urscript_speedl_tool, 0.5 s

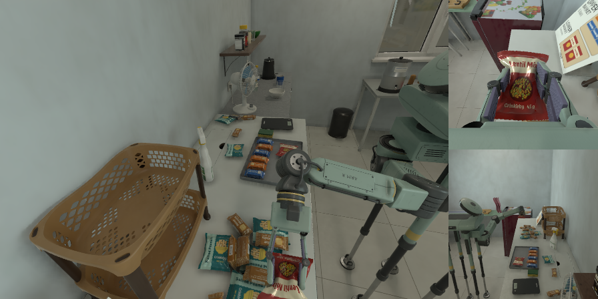R 98 479 212, -20 58 -79, -97 0 25, 50. Base. Camera 1627, -4 56 83, 100 7 0

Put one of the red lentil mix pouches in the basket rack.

speedl(in_tool([0.000, 0.000, 0.000, 0.00, 0.00, 0.00]), a=5)
rq_move(150)
set_base([0.000, 0.164, 0.003])
